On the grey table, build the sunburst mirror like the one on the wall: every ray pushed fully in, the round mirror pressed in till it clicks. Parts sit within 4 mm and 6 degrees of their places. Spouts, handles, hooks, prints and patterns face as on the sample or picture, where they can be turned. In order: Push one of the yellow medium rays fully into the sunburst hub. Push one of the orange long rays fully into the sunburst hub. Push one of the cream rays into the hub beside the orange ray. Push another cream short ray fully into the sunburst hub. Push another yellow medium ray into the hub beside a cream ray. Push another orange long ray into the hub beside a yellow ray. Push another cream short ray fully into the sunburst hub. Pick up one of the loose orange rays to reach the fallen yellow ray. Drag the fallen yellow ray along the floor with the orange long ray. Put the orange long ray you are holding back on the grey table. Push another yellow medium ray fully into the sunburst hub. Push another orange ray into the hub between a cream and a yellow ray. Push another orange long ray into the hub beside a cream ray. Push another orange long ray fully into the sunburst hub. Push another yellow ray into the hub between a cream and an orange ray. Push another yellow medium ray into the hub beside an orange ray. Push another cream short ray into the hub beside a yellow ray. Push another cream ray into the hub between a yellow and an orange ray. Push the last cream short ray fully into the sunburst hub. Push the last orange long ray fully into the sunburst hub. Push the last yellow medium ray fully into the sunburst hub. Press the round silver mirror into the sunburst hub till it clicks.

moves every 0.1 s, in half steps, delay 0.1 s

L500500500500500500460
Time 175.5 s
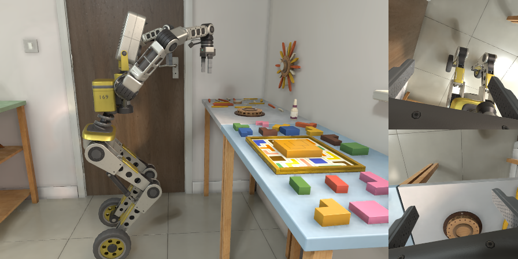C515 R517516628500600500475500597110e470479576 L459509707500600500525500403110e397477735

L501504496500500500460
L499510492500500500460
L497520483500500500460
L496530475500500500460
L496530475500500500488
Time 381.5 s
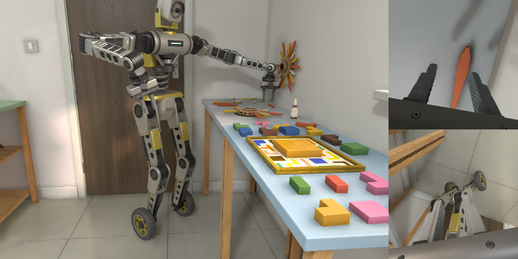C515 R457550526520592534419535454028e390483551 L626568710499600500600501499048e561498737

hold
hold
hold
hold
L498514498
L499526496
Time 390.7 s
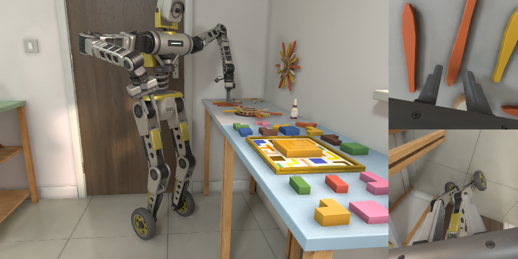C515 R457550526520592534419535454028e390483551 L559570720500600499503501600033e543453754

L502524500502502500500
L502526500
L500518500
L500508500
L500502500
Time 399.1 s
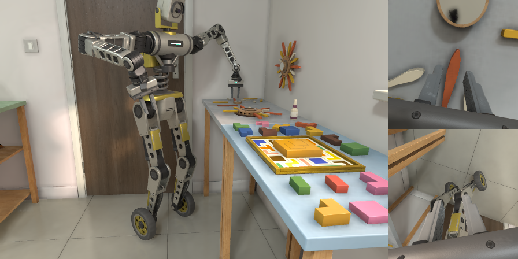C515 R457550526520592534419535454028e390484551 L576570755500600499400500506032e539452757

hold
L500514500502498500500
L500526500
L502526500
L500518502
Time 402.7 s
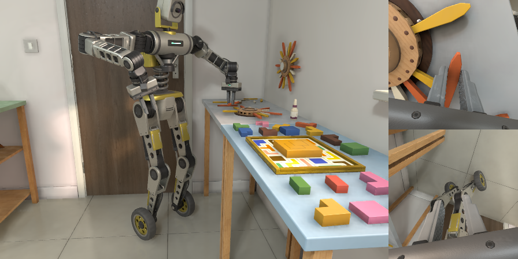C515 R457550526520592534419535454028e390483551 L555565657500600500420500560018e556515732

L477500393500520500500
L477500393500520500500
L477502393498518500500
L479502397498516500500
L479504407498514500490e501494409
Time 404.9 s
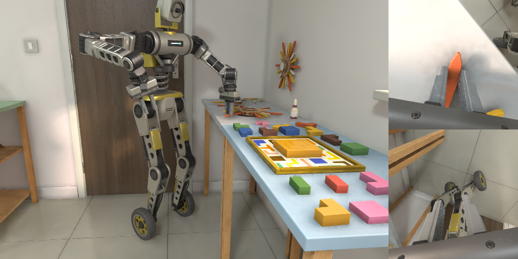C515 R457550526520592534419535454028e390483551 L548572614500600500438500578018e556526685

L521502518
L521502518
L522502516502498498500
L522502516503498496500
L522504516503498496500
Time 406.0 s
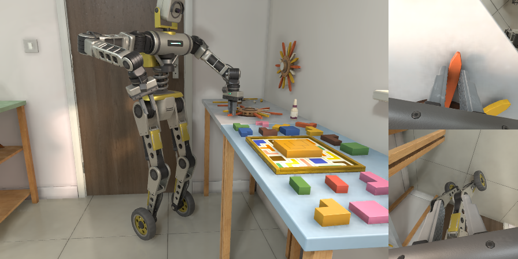C515 R457550526521592534419536454028e390483551 L552573617499600499438500578018e557525689

L496498497
L496492497
L500482500
L503470507500506500500
L508464513500512500508
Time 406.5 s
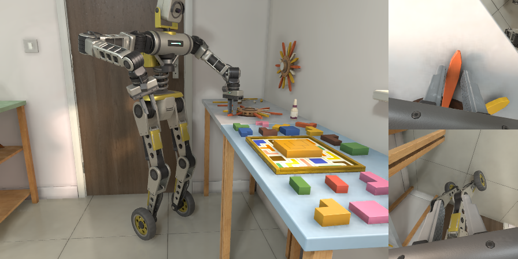C515 R457550526520592534419535454028e390483551 L553571617499600499438500578025e558525689

L514474525500522500500
L520488538500530500500
L526498551500536500500
L532500562500538500500
L536500573500538500500
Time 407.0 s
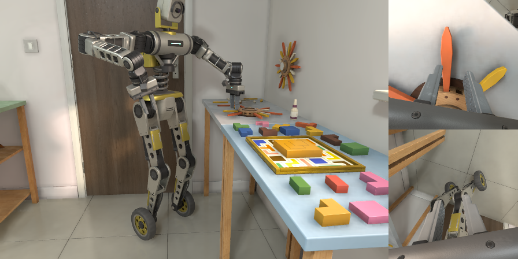C515 R457550526520592534419535454028e390483551 L557565625500600499457501590033e562520697

L542500578500538500500
L541500580500538500500
L541500580502538500500
L541500580502538500500
L541500580500540500500
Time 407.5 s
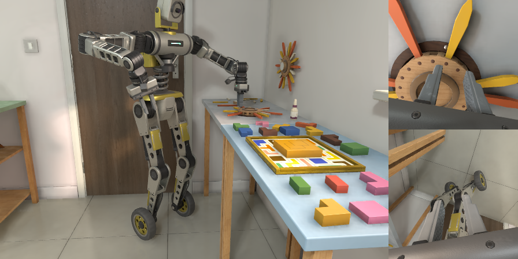C515 R457550526520592534419535454028e390483551 L568565646499600500491500600033e564512718

L543500582500540500500
L543502582500538500500
L543500580500538500500
L541500580500538500500
L541500580500538498500
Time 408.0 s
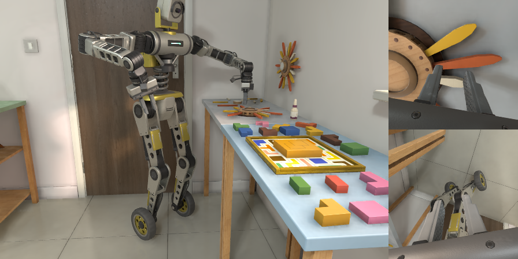C515 R457550526520592534419535454028e390483551 L580565668499600500528500596033e561499737

L541500580500538498500
L541500580500540500500
L541500580500540500500
L543500580500538500500
L543500580500538500500
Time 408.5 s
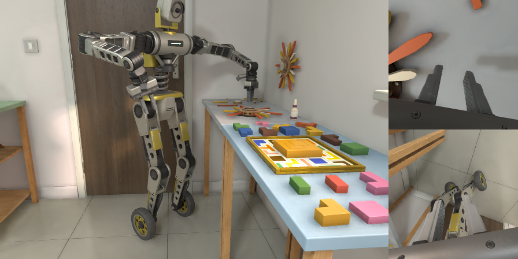C515 R457550526520592534419535454028e390483551 L591565690500600500560500580033e556485748

L541500580500540500500
L541500582500540500500
L541500582500538500500
L541500580500538498500
L541500580502540498500
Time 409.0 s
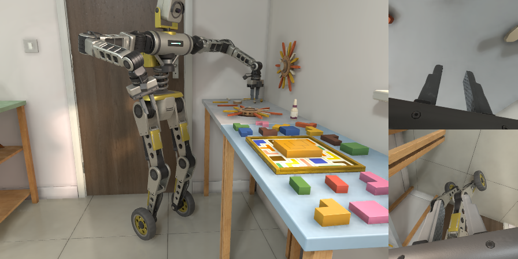C515 R457550526520592534419535454028e390483551 L603565712500600499584501554033e553477752

L543500580502540500500
L541502580500540500500
L541502580500540500500
L541500580500540500500
L540500576500540500500
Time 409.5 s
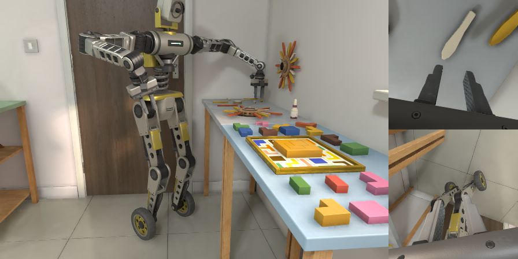C515 R457550526520592534419535454028e390483551 L615565734500600500598500520033e553478752

L535504567500538498500
L529508556500538498500
L521514542502534498500
L515520529502528500500
L510516516500518500500
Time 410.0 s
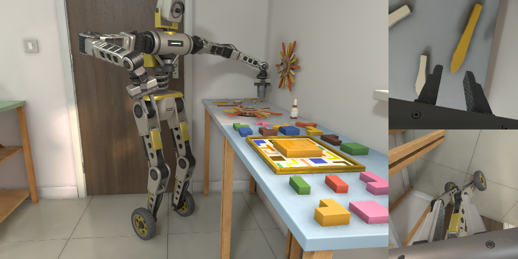C515 R457550526520592534419535454028e390483551 L623567751500600500599500486033e556487748

L505510507
L501504504
hold
hold
hold
L500514500
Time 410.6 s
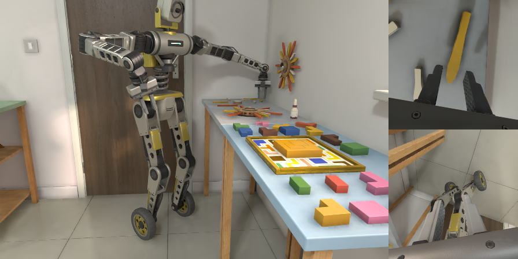C515 R457550526520592534419535454028e390483551 L625570753500600499598500478033e557490745

L498526498502500500500
L498526498
L500518500
L500510500
hold
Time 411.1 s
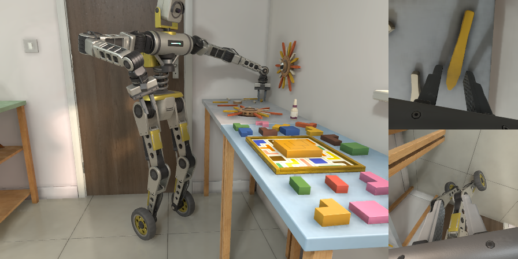C515 R457550526520592534419535454028e390483551 L625574753500600500598500478033e558493743

hold
L500500500500500500482
hold
hold
hold
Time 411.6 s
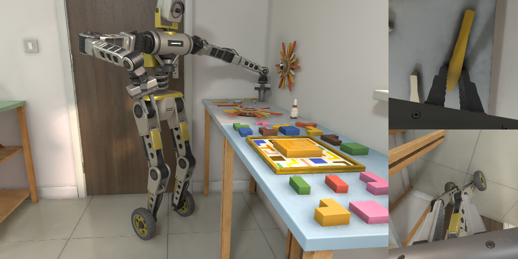C515 R457550526520592534419535454028e390483551 L625575753500600500598500478018e558494743

L500498500
L498490500
L496478499
L493464495
L490456488
L488464476
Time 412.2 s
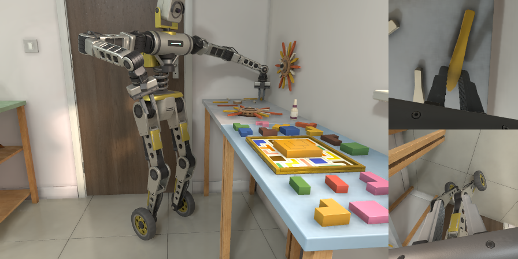C515 R457550526520592534419535454028e390483551 L624572753500600500598500478018e557490746

L484480463498496500500
L480494448498486500500
L478498437500478500500
L475500429500470502500
L476500425500462502500
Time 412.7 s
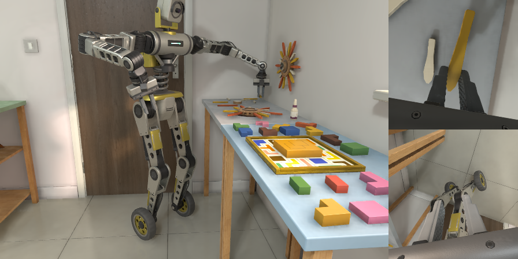C515 R457550526520592534419535454028e390483551 L620565743501600500599499485018e554481750

L477500421500460500500
L477500421500460500500
L479500421500460500500
L481500422500460500500
L483500422498460500500
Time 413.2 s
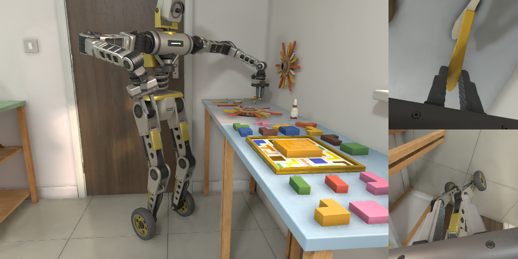C515 R457550526520592534419535454028e390483551 L612565720500600501597500523018e554481750

L483500422498460500500
L487500423500462500500
L491500421500462500500
L495500422500460500500e522534465
L498500425500460500500
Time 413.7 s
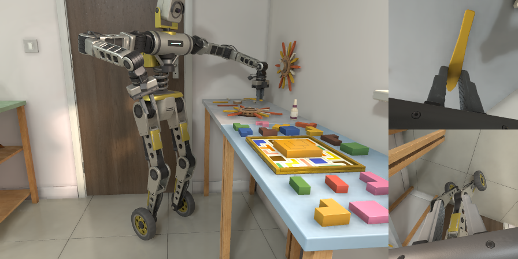C515 R457550526520592534419535454028e390483551 L608565699500600500583500556018e557489745

L503500423500460500500
L505502424500460500500
L509500424500460500500
L511500425500460500500
L515500425500462500500
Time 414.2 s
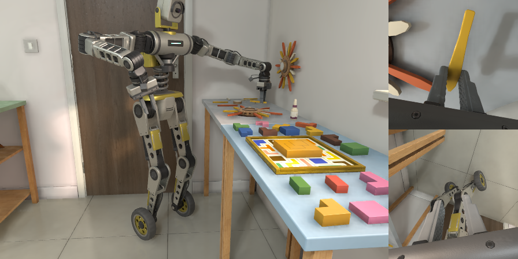C515 R457550526520592534419535454028e390483551 L609565678500600500556500583018e563499732

L517500426500462498500
L519500426500462498500
L519500426500462500500
L521500426498462500500
L520500428500464500500
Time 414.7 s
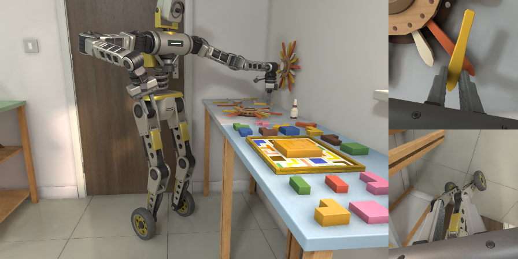C515 R457550526520592534419535454028e390483551 L613565657500600500523500597018e568506713

L520502439500474498500
L519504448500484498490
L518512463
L517518472
L514526486
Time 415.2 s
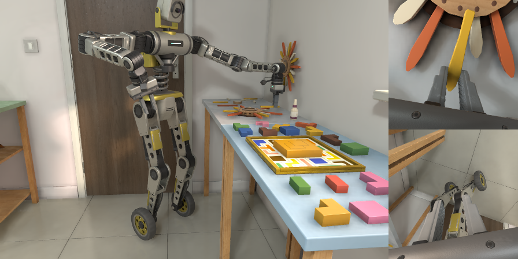C515 R457550526520592534419535454028e390483551 L618567642500600500502500600017e569506694

L511528494
L508522499
L504512499
L502506500
hold
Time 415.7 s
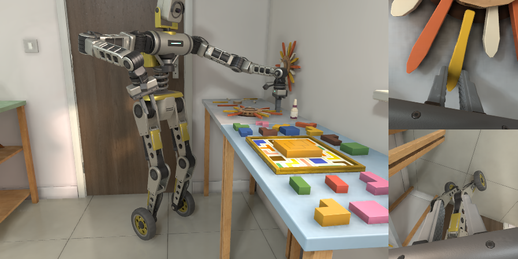C515 R457550526520592534419535454028e390483551 L621572640500600500502500600017e568507688

hold
hold
L498500500500498500500
L494500499
L488500500
L482500499500500502500
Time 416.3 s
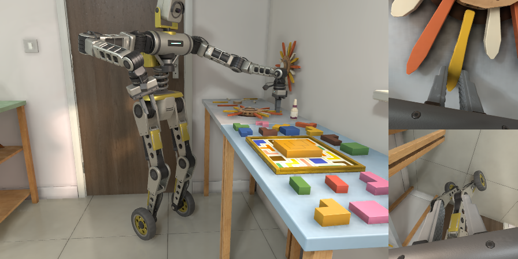C515 R457550526520592534419535454028e390483551 L621573640500600500501500600017e568507688

L480502499
L480502499
L476500500
L474502500
L474502498
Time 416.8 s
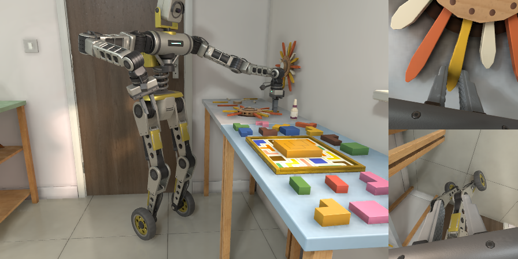C515 R457550526520592534419535454028e390483551 L616573640500600500501500600017e568509693

L476502498
L474502498499502504500
L474504496501502506500
hold
hold
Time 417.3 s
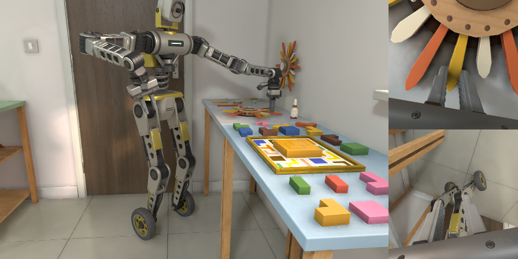C515 R457550526520592534418535454028e390483551 L613573640501600500501500600018e568510696

hold
hold
L488502498499500504500
L496500499500500502510
L498500500500500500507
hold
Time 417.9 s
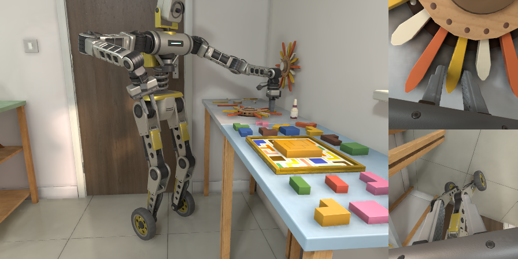C515 R457550526520592534419535454028e390483551 L612573640500600500501500600027e568510696

hold
hold
L500490498
L500480500
L494470509
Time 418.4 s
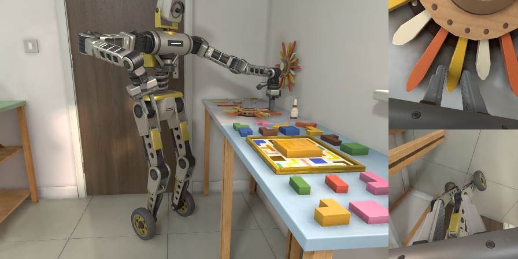C515 R457550526520592534419535454028e390483551 L612572640500600500501500600024e568510696

L487464518500500500508
L474474534
L461488550
L448498568500498502500
L440500581
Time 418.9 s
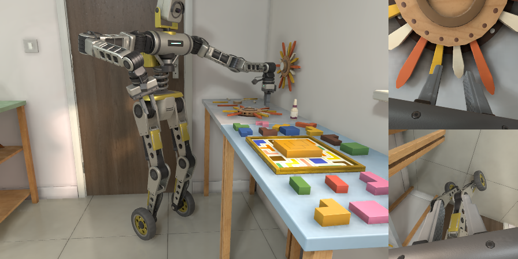C515 R457550526520592534419535454028e390483551 L607565647501600500501500600032e568508708

L435500586
L435500586500498502500
L434502588
L434502588502498500500
L432500588500498500500
